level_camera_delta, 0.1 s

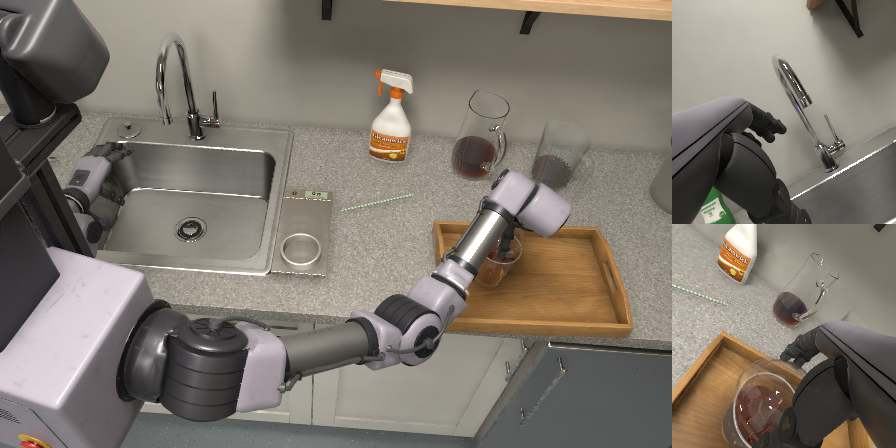R 385 918 755, -2 100 1, 13 0 99, 90, tips 14 -4 124, 25 100 125, 5 102 125, -12 41 61, -27 38 55. L -439 928 902, 25 70 66, -8 70 -71, 96, tips 15 12 123, 26 -105 124, 5 -106 125, -16 -106 122, -40 -102 103. Base. Camera 1083, 3 77 64, 100 -4 0

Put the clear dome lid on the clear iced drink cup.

R507511499500502499485t501504501i500497501m500499500r500500500l500500500 L500500500 B500500500
